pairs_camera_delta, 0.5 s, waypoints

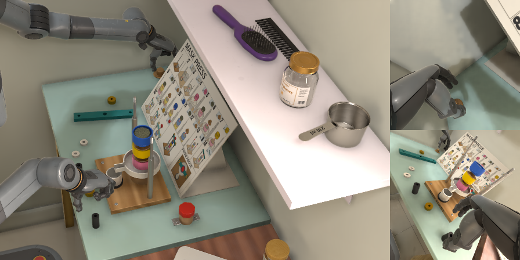R -280 187 1629, -8 72 68, 72 -44 54, 69, tips 16 4 124, 27 89 125, 6 89 125, -13 40 67. L -110 -226 2122, -8 73 68, -94 17 -29, 54, tips 17 -12 124, 27 -82 125, 6 -82 125, -13 -40 66. Base. Camera 1350, 8 -73 -68

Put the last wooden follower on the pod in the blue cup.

R: position x=+0 y=+0 z=+0 grip=+1 thumb thumb_x=+0 thumb_y=+0 thumb_z=+0 index index_x=+0 index_y=-1 index_z=+0 middle middle_x=+0 middle_y=+0 middle_z=+0 ring ring_x=+0 ring_y=+0 ring_z=+0 | L: position x=+0 y=+11 z=+9 rotation rx=+0.1 ry=+0.5 rz=+0.3 grip=+1 thumb thumb_x=+0 thumb_y=+0 thumb_z=+0 index index_x=+0 index_y=+0 index_z=+0 middle middle_x=+0 middle_y=+0 middle_z=+0 ring ring_x=+0 ring_y=+0 ring_z=+0 | base forward=+0 left=+0 turn_left=+0.0
